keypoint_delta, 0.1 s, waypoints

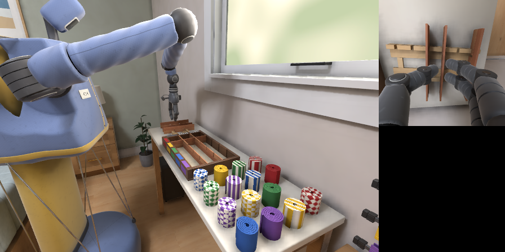R -114 330 1207, -2 100 6, -32 -6 95, 12, tips 0 -18 176, 15 17 178, -15 17 178. Base. Camera 434, -1 31 95, 100 3 0

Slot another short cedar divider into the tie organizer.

R498501504501500501501500501t500501500i500499500m500499500 B500500500
